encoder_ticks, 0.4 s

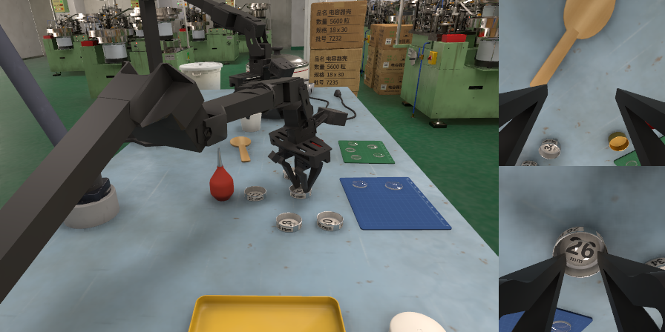R joints 57 58 35 -5 78 31, 414 37 19, 15 9 -98, -44 90 1, 28. L joints 32 0 114 0 67 -20, 343 293 106, 0 0 -100, 79 62 0, 60. Camera 289 -582 340, 3 91 -40, 100 -5 -4
2692,2710,2445,1994,2934,2405,28,2413,2044,3340,2047,2807,1825,60

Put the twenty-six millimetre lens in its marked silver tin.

2693,2710,2421,1991,2954,2405,27,2413,2044,3340,2047,2807,1825,60
